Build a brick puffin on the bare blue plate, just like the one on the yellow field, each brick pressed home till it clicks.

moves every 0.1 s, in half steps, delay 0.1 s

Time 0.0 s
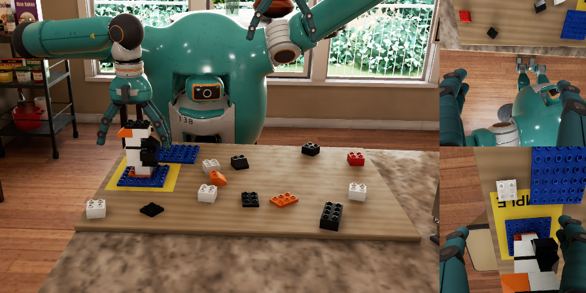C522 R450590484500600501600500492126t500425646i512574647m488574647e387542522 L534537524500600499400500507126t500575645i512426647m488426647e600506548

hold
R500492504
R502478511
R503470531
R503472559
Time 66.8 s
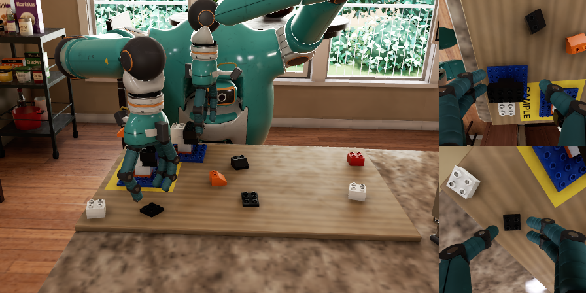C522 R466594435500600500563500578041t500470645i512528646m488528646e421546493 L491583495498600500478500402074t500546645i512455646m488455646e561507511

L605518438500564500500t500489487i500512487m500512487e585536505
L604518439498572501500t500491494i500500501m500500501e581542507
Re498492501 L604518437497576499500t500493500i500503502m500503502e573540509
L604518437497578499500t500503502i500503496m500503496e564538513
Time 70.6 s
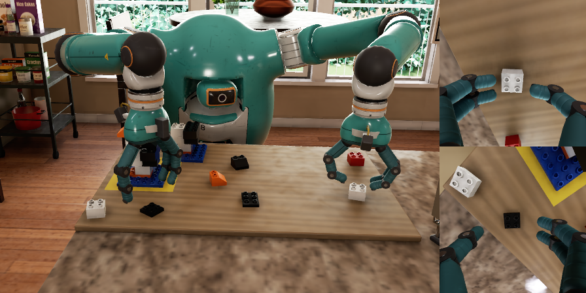C522 R466592435500600500563500578075t500449645i512541643m488541643e421545493 L565599448500600500405500532043t500531630i512471631m488471631e600534515

R500512500t500509492i500496493m500496493
R500512500t500509489i500497498m500497497
R500512500t500512488m500498499
R500512500t500509497i500497500m500497499
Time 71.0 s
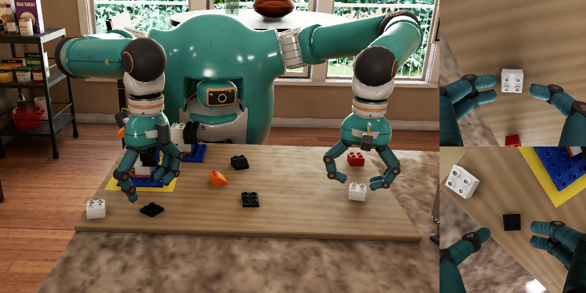C522 R466595435499600500563500578052t500461638i512531631m488531631e421546493 L565599448500600500405500532043t500531630i512471631m488471631e600534515

R500512500t500505503i500493498m500493498
R500510500t500496502i500499500m500499500
R500510500t500499496
R500510500t500501494i500503501
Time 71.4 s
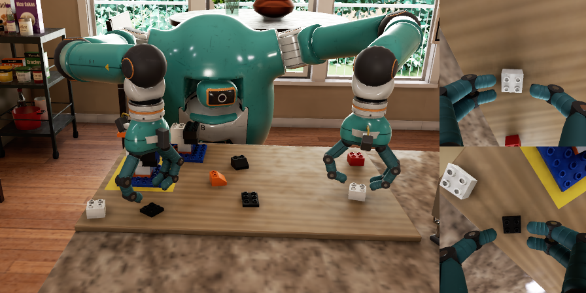C522 R466597435500600500563500578040t500468635i512526630m488526630e421547493 L565599448500600500405500532043t500531630i512471631m488471631e600534515

R500508500t500500498i500501500m500500501
R500508500t500505499i500495499m500495499
R500508500t500502499i500501500m500501500
R500506500
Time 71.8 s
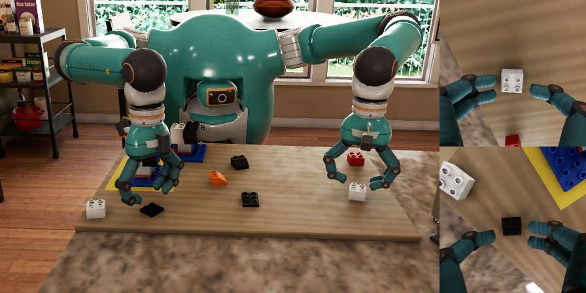C522 R466599435500600500563500578040t500469631i512527630m488526630e420548493 L565599448500600500405500532043t500531630i512471631m488471631e600534515

R499506498
R499506498
R500506500
R500504500
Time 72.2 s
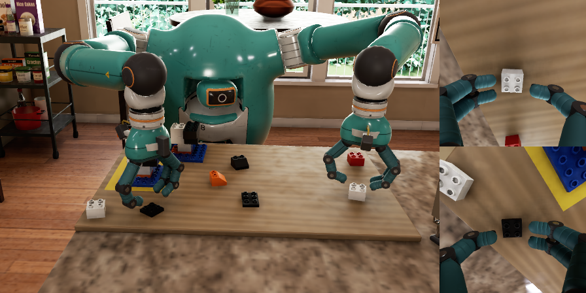C522 R466601435500600500563500578040t500471629i512529630m488528630e420549493 L565599448500600500405500532043t500531630i512471631m488471631e600534515

hold
R500502500
R500504500
hold
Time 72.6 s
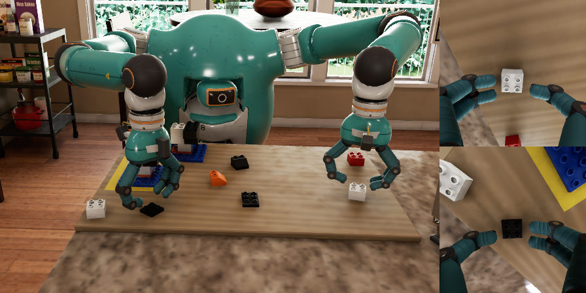C522 R466601435500600500563500578041t500471629i512529630m488528630e420549493 L565599448500600500405500532043t500531630i512471631m488471631e600534515

hold
hold
R499510498500498500500
R500520496
R501520497
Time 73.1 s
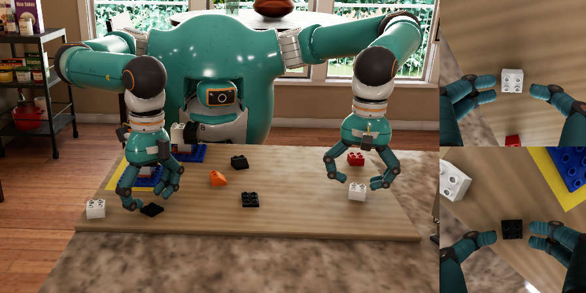C522 R466603435500600500562500578041t500471629i512529630m488528630e420551493 L565599448500600500405500532043t500531630i512471631m488471631e600534515

R500514500t500504500i500496500m500496500
R500510500t500508500i500492500m500493500
Rt500502500i500499500m500499500
R500502500t500501500i500498500m500498500
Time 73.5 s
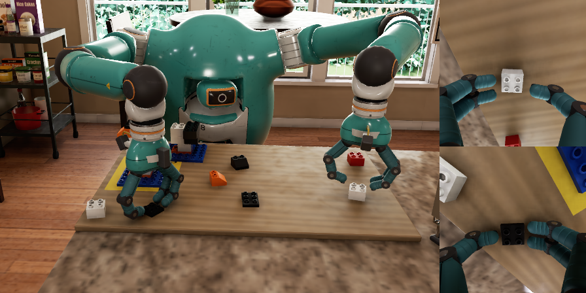C522 R466606435500600500562500578034t500474629i512525630m488525630e420552493 L565599448500600500405500532043t500531630i512471631m488471631e600534515

Rt500501500i500495500m500495500
Ri500495500m500495500
Rt500504500i500495500m500495500
Rt500500499i500500499m500500499
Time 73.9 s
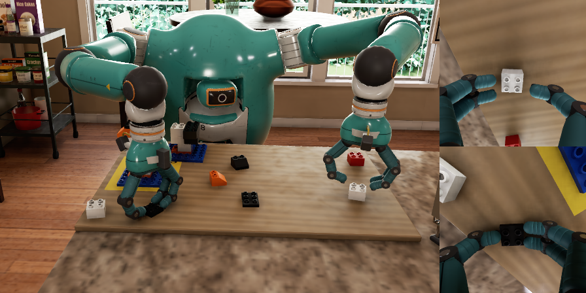C522 R466606435500600500562500578028t500476630i512521631m488521630e420552493 L565599448500600500405500532043t500531630i512471631m488471631e600534515

Rt500502499i500499499m500499499
R500498500t500502498
R501482506500498500500t500503499i500497500m500497500
R508464516500496500500
R523456545500490500500t500503499i500497499m500497499
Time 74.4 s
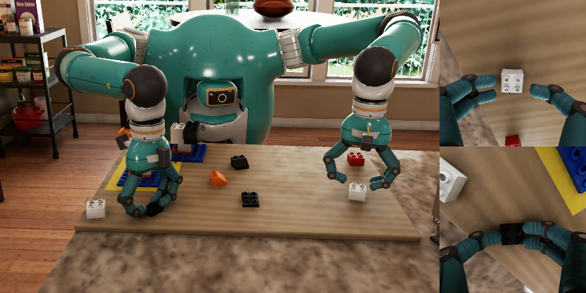C522 R466603435500600500562500579026t500477629i512520630m488520630e420550493 L565599448500600500405500532043t500531630i512471631m488471631e600534515

R537454576500482500500t500504499i500496499m500496499e472474508
R543458598500476500500t500505498e468474510
R544464607500474500500t500506498i500495498m500496498e475478508
R538468613500470500500m500495498e475484508
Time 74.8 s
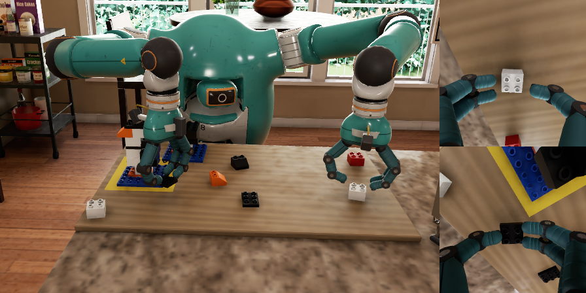C522 R473595449499600499552501585025t500477629i512520631m488520631e415546495 L565599448500600500405500532043t500531630i512471631m488471631e600534515

R527466617500468500500e479482508
R510466620502468499500t500503499i500497499m500497499e470484511
R496464620502470499500t500498502i500503502m500502502e464480515
R482470616503472501500t500498502i500503502m500503502e467480515
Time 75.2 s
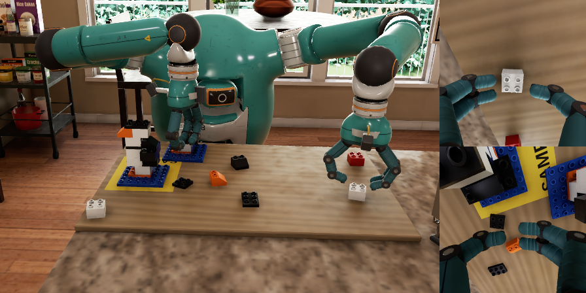C522 R479588474500600498531502595015t500483627i512515629m488515629e409542497 L565598448500600500405500532043t500531630i512471631m488471631e600534515

R476470611501474502500e464478517
R479480585500482500500
R490492541
hold
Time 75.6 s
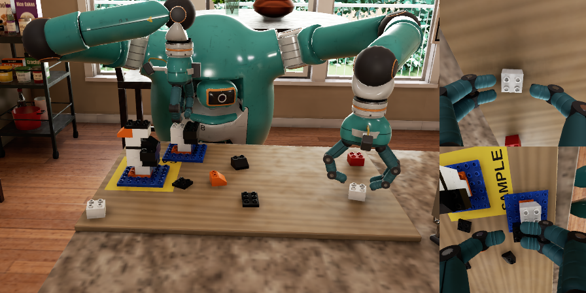C522 R474582497500600497514503599019t500481629i512518630m488518631e402538500 L565599448500600500405500532043t500531630i512471631m488471631e600534515

hold
R508492493500514500500t500495500i500505500m500505500
R514486484500532500500t500489501i500511500m500511500
R520496476500554500500
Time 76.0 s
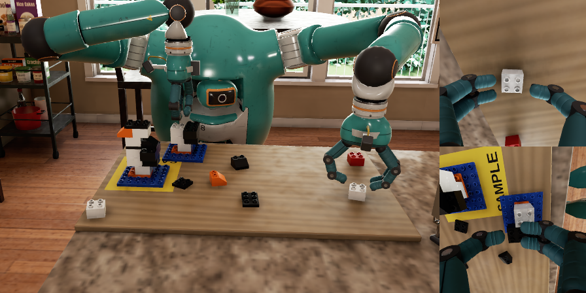C522 R475581497500600497517503598021t500480629i512519631m488519631e402537500 L565599448500600500405500532043t500531630i512471631m488471631e600534515

R526510470500570500500
R526516470500578500500
R524514474499580498500e525490494
R520514476499580498500
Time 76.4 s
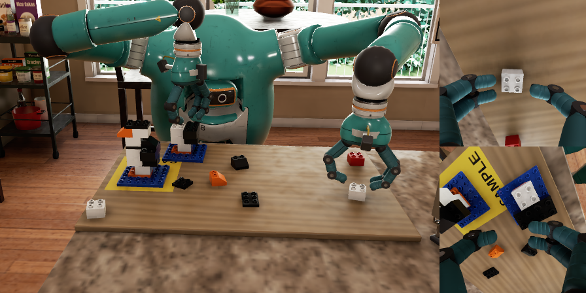C522 R480582492498600498561502579041t500470630i512528631m488528631e408536498 L565599448500600500405500532043t500531630i512471631m488471631e600534515

R518514475499580498500
R517514473499580498500t500500499
R515514475499580498500
R510514475500580500500e511496498
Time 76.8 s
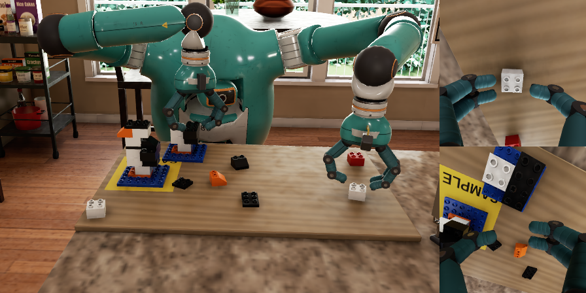C522 R484585486498600499595502531041t500470630i512529631m488529631e412536497 L565599448500600500405500532043t500531630i512471631m488471631e600534515

R508514474499580498500e509494499
R505514474499580498500e504498500
R501516474501580497500e502502499
R498514473499582498500
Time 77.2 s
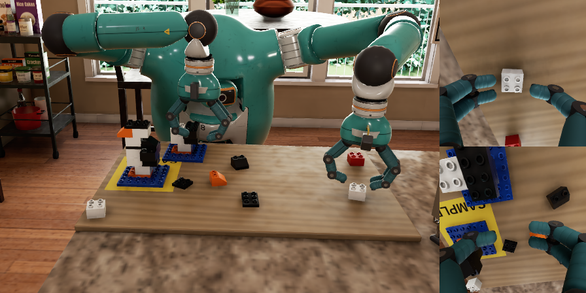C522 R485588481498600500596502472041t500470629i512529631m488529631e415535497 L565599448500600500405500532043t500531630i512471631m488471631e600534515

R495514473499580498500
R493512474499580498500
R491514473499580498500
R488514472499580498500e497494502
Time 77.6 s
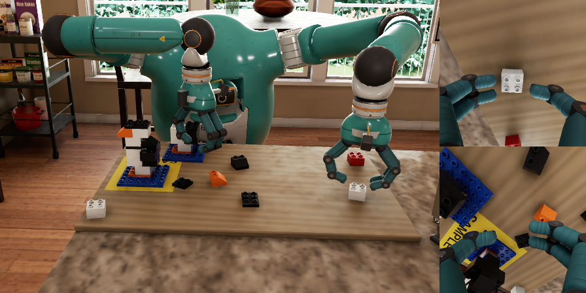C522 R484592474499600501557501418041t500470629i512529631m488529631e414536496 L565599448500600500405500532043t500531630i512471631m488471631e600534515

R485514472499580498500
R485514472497580499500
R484518470498580501500
R483520468500580500500
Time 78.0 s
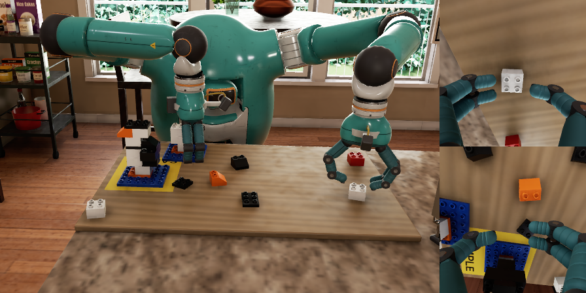C522 R482594469500600501508501400041t500470629i512529631m488529631e413535497 L565599448500600500405500532043t500531630i512471631m488471631e600534515

R484524470499576498500
R488526477499560498500e497504499
R492524484500540500500
R498514492498520501500
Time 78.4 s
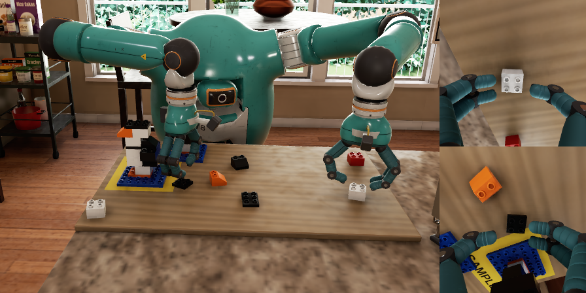C522 R478600463500600501456501410041t500470629i512529631m488529631e413537497 L565599448500600500405500532043t500531630i512471631m488471631e600534515

R499506498
hold
hold
R503510501
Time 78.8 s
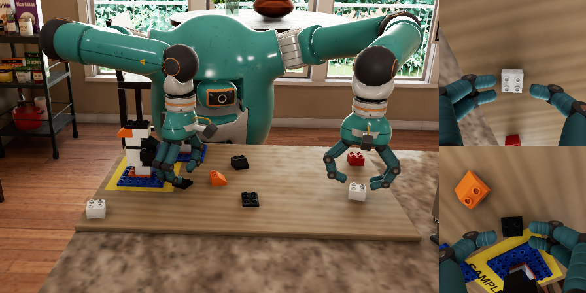C522 R478602462500600500448500414041t500470629i512529631m488529631e413538496 L565599448500600500405500532043t500531630i512471631m488471631e600535515

R503520501502498499500
R503522501
R500516500t500504500i500496500m500496500
R500510500t500508500i500492500m500492500
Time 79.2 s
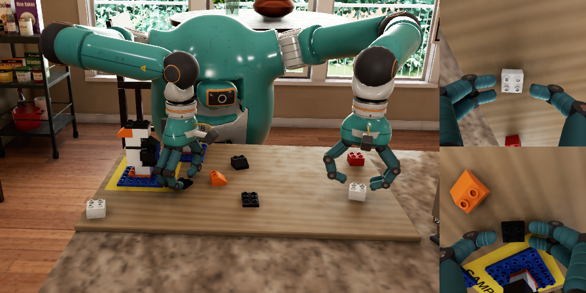C522 R479605462500600501449501414041t500470629i512528631m488529631e413539496 L565599448500600500405500532043t500531630i512471631m488471631e600535515

Rt500502500i500498500m500498500
Rt500501500i500498500m500497500
Rt500501500i500495500m500495500
Rt500503500i500495500
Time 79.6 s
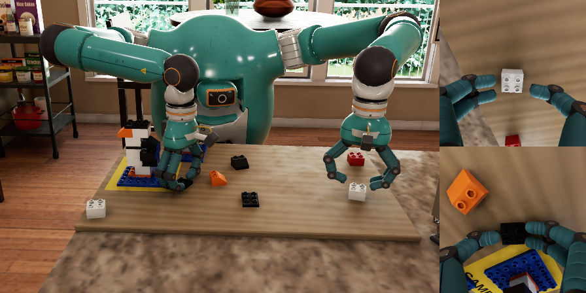C522 R478606462500600501449501414032t500475629i512524631m488523631e413540496 L565599448500600500405500532043t500531630i512471631m488471631e600535515

Rt500504500i500495500m500496500
Rt500500499i500500499m500500499
R500502500t500502499i500498499m500498499
hold
Rt500503499i500497499m500497499
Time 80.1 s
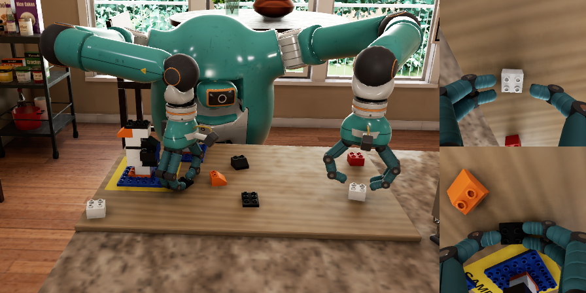C522 R478606462500600501449501414027t500476629i512520630m488520630e413540496 L565599448500600500405500532043t500531630i512471631m488471631e600535515

R500492500m500497499
R500474500t500503499
R499450503498498501500t500503499m500497499
R499424505499496498500t500504499i500497499
R497416525500488500500
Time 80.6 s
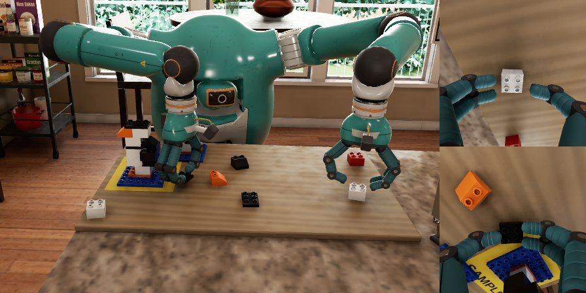C522 R478600462500600500450500414025t500477629i512519630m488519630e413538496 L565599448500600500405500532043t500531630i512471631m488471631e600535515

R491424559500478500500t500505498i500496499m500495499e473456521
R487444590502470499500e462458526
R483464604502464499500
R484482608502464499500
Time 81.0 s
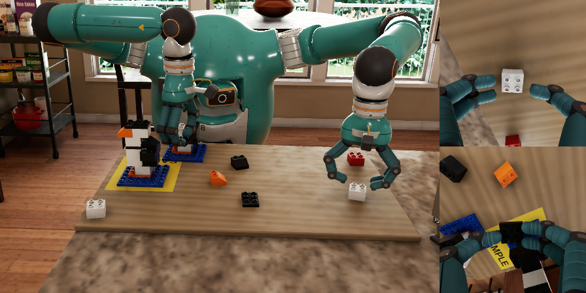C522 R477585473501600500463500407025t500477629i512519631m488519631e408529501 L565599448500600500405500532043t500531630i512471631m488471631e600534515

R484488605502466499500
R485494595502472499500
R488502580502480499500
R493510554503488501500
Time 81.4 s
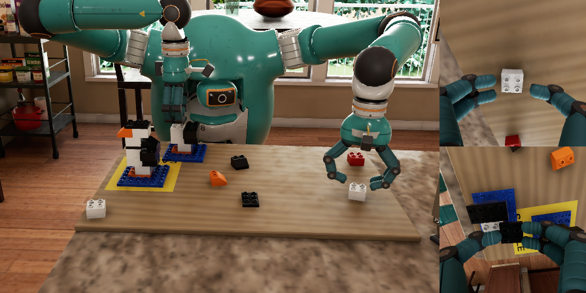C522 R474581496502600500487500401025t500477629i512519631m488519631e399526505 L565599448500600500405500532043t500531630i512471631m488471631e600534515

R497520523503494501500
R500520504
R500512500
Rt500506497i500495498m500495498
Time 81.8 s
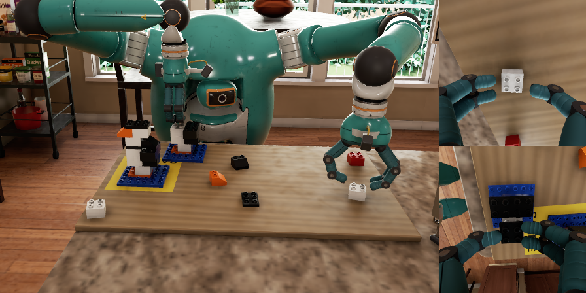C522 R473585503502600501493501400025t500477629i512519631m488519631e398527506 L565599448500600500405500532043t500531630i512471631m488471631e600535515

hold
hold
R500504500499502503500t500507497
R500510500498504504500m500494498
R502510499497502502500
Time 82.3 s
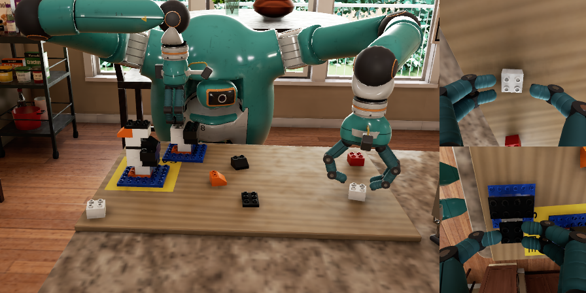C522 R473585503501600501492501400025t500477629i512519631m488519631e398527506 L565599448500600500405500532043t500531630i512471631m488471631e600534515

R500506500498500501500
R499504498
R500506500
R502510499500500504500
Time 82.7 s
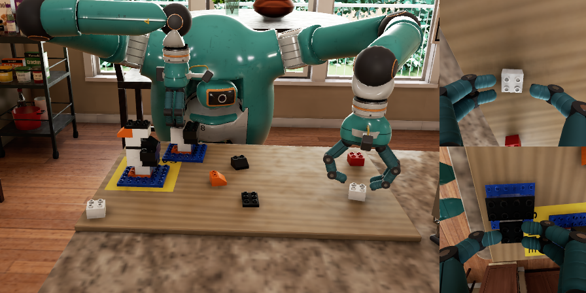C522 R473587503500600500491499400025t500477630i512519631m488519631e399528505 L565599448500600500405500532043t500531630i512471631m488471631e600534515

R502516499501500506500e515498493
R502518499500500504500
R502518499
R500518500501500502500m500494498
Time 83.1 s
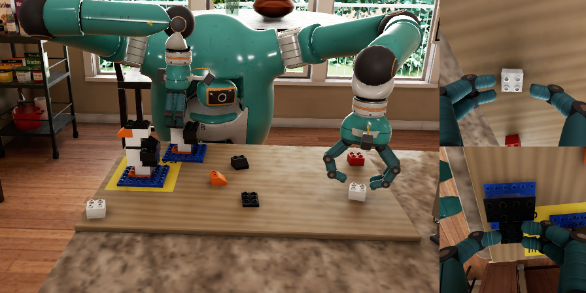C522 R473588503497600499491499400025t500477629i512519630m488519631e401527505 L565598448500600500405500532043t500531630i512471631m488471631e600534515

Rt500509497i500493498m500493497
Rt500510497i500492498m500492497
hold
Rt500508498i500494499m500493498
R500512500502500499500t500503499i500498499m500498499
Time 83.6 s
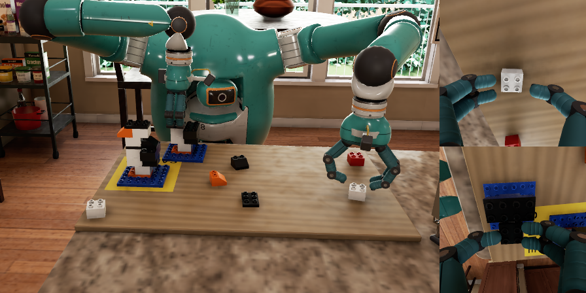C522 R473588503497600499491499400026t500476628i512519629m488519630e401527504 L565599449500600500405500532043t500531630i512471631m488471631e600534515

R500506500t500499500i500501500m500501500
R500504500501500497500t500498500i500502500m500502500
R500500500t500496501i500504501m500504501
R498498501t500495500i500505500m500505500
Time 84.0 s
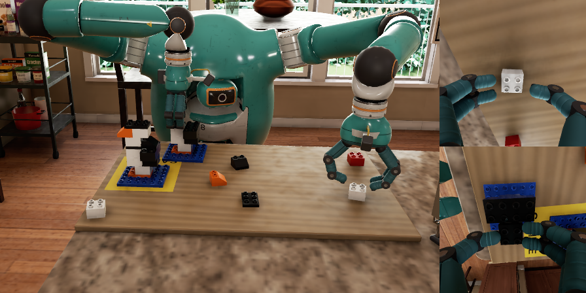C522 R473588502498600500491500400028t500475628i512520629m488520630e400527505 L565599448500600500405500532043t500531630i512471631m488471631e600534515

R498494501t500497500i500504500m500505500
R500480500t500496501i500507501m500507501
R504464500500496500500t500498501
R526464489500470500500
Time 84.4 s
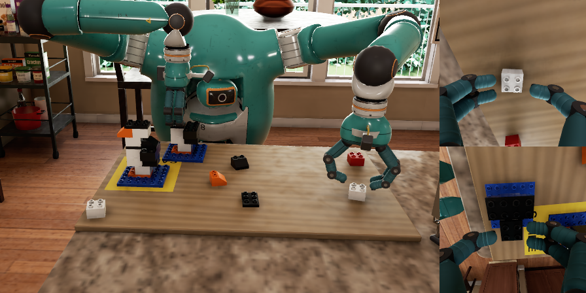C522 R473585503498600500491500400039t500470629i512527630m488527631e400527505 L565599448500600500405500532043t500531630i512471631m488471631e600534515

R550476479500442500500m500502500
R559492474500428500500
R556504473500424500500e551514476
R551512476500422500500
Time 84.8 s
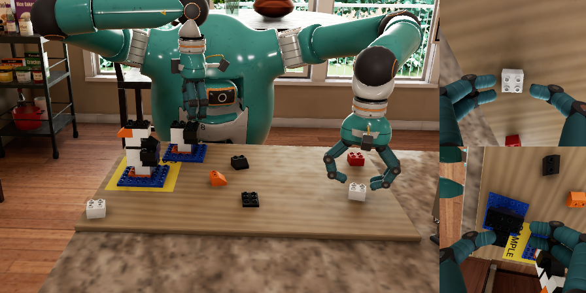C522 R484581497499600499540500408043t500469629i512529630m488530631e411527500 L565599448500600500405500532043t500531630i512471631m488471631e600534515

R548512478500424500500
R546512479500424500500
R546514479500422500500
R546518479502422499500
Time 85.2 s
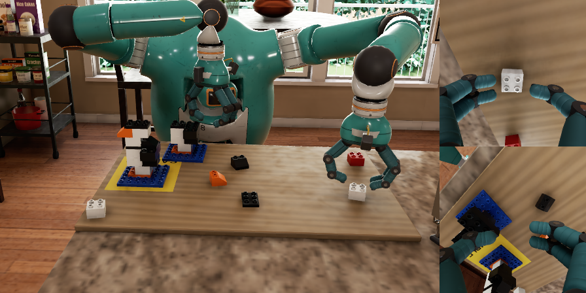C522 R493584493500600499579500439043t500469629i512529630m488530631e418531497 L565599448500600500405500532043t500531630i512471631m488471631e600534515

R544520480501424502500e545520489
R544524480500424500500e546520491
R546528479500424500500e544524492
R541540480500426500500e544532492
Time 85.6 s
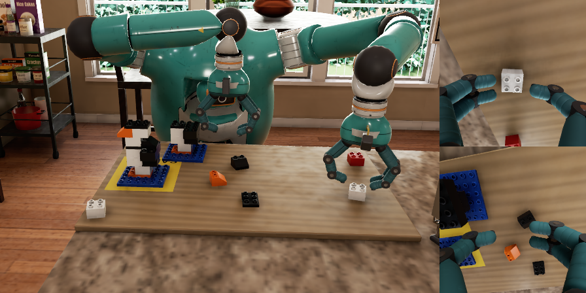C522 R504589488500600500600500498043t500469629i512529630m488530631e431538493 L565599448500600500405500532043t500531630i512471631m488471631e600534515

R536546483500434500500e536530494
R523542491500454500500
R510532497500474500500
R502518499
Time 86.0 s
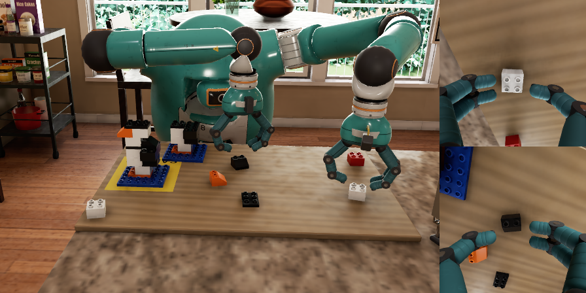C522 R509597485500600501595500532043t500469629i512529630m488530631e436542493 L565599448500600500405500532043t500531630i512471631m488471631e600534515

R499506498500498500500
hold
hold
R496514500500498500500
R494528501t500505500i500496500m500496500
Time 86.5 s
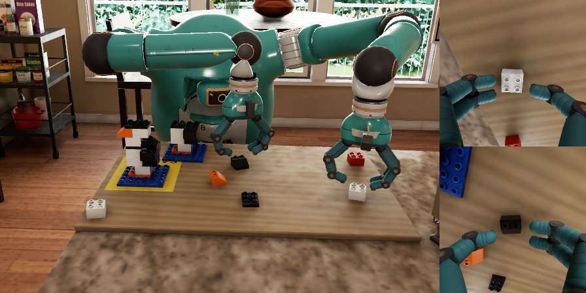C522 R509598485500600501594500535043t500469629i512529630m488530631e436544492 L565599448500600500405500532043t500531630i512471631m488471631e600534515

R494530501t500511500i500489500m500488500
R498522501t500505499i500497499m500497499
R500512500t500501500i500498500m500498500
R500506500t500497500i500499500m500498500
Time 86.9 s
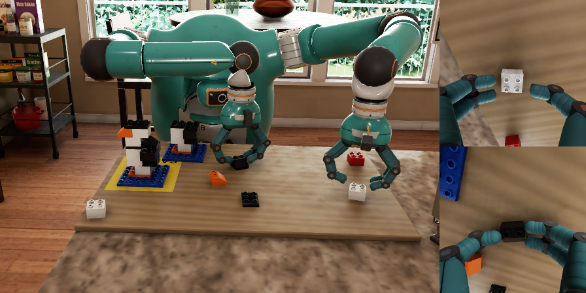C522 R508604485500600501593500536029t500477629i512523630m488523631e435547492 L565599448500600500405500532043t500531630i512471631m488471631e600534515

Rt500504498i500493498m500492498
Rt500511494i500488495m500487495
R500500500t500514493i500487495m500487494
Ri500489496
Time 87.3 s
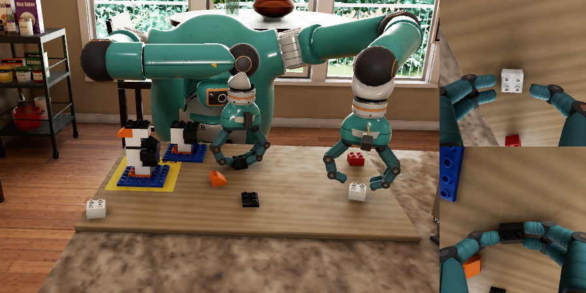C522 R508604485500600501593500536027t500476628i512520629m488520630e435547492 L565599448500600500405500532043t500531630i512471631m488471631e600534515

R500496500500498500500t500514494i500489496m500488495
R498480501500494500500
R493460504499486498500t500512494m500489495
R477442516499462498500t500511495i500490497m500489496
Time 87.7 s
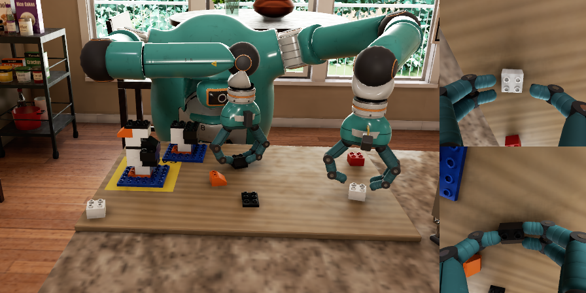C522 R508603485500600501593500537026t500477629i512520630m488520630e435547492 L565599448500600500405500532043t500531630i512471631m488471631e600534515

R457434529498440501500i500491497m500490496
R445438536501428502500t500510495
R440448539501424502500t500509496i500492496m500491496e442476509
R436456541501422502500m500492496e439480511
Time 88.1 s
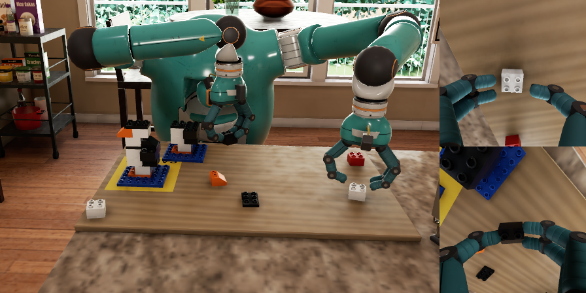C522 R500590491500600500571500570026t500477629i512520630m488520631e427541493 L565599448500600500405500532043t500531630i512471631m488471631e600534515

R433460543500424500500i500492497
R434472542501434502500t500508497i500493497m500492497
R443486537501450502500
R464506522501470502500
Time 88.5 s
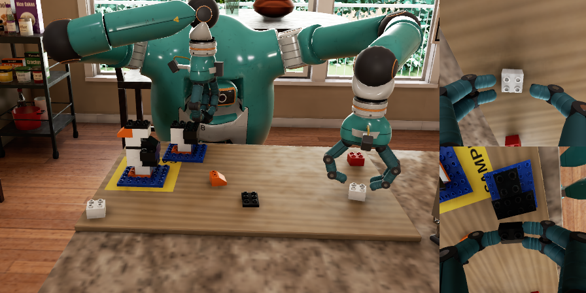C522 R484581501500600499520501598026t500477629i512520630m488520631e411538497 L565599448500600500405500532043t500531630i512471631m488471631e600534515

R488522507
R500518500
Rm500493497
hold
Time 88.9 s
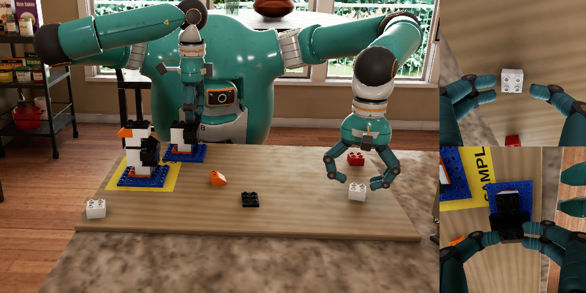C522 R481584503500600499512501599026t500476629i512520630m488519631e409540497 L565599448500600500405500532043t500531630i512471631m488471631e600534515

hold
R496502498503500498500
R491504496505500497500
R491506496
R496508498502500499500
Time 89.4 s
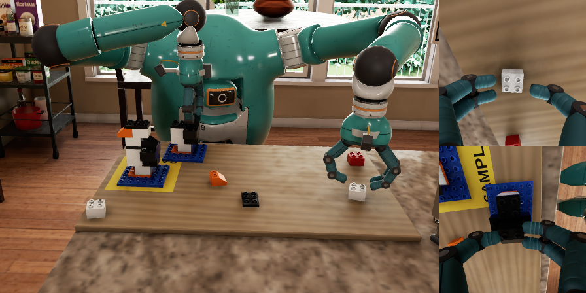C522 R480585503501600502512498599026t500476629i512520630m488519631e407542497 L565599448500600500405500532043t500531630i512471631m488471631e600534515

R500508500
R498506501
R498504501
R499506498
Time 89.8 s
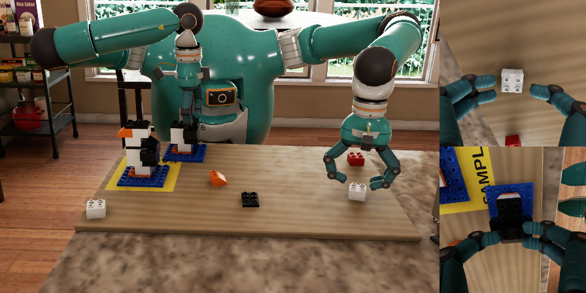C522 R480586503502600502512498599026t500476629i512520630m488519631e407543497 L565599448500600500405500532043t500531630i512471631m488471631e600534515

R499510498
R498514501501500497500
R497518499
R497520499i500492497m500492497
